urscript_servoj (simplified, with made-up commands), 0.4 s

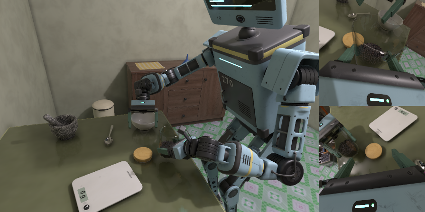R joints 76 22 -57 85 -100 57 -34, 571 19 902, 16 76 -63, 98 -22 -1, 110. L joints 29 22 -9 111 -111 66 -47, 485 131 857, 40 -80 -45, -89 -45 1, 85. Torso joints 436. Camera 718 736 1374, -26 -85 -45, -96 28 3
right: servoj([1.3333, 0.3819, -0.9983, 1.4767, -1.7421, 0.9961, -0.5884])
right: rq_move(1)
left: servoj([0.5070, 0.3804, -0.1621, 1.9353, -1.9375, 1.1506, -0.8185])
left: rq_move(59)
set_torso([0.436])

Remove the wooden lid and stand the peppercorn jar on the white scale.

right: servoj([1.3515, 0.4918, -0.9489, 1.5911, -1.6778, 1.0621, -0.5626])
left: servoj([0.6707, 0.2975, -0.1250, 1.7463, -2.1288, 1.0609, -0.6874])
left: rq_move(82)
